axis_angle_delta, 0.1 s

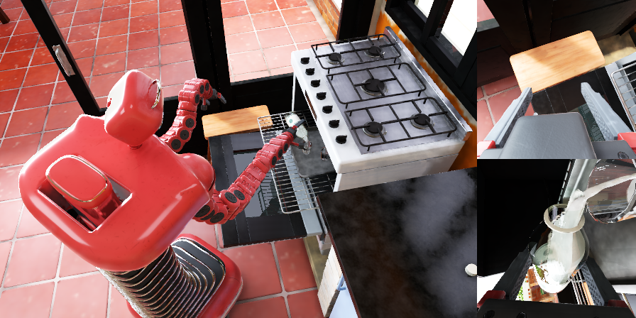R 885 -144 81, 95 3 -32, -32 13 -94, 65. L 752 291 150, 48 10 -87, 46 -87 16, 80. Camera -274 -725 1428, 47 42 -78, 59 -81 -8

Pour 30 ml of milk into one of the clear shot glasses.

right position: 0.0 0.0 0.2; rotation: 0.81 -0.59 -0.04 0.5; gripper: 5.6
left position: 0.0 0.0 0.0
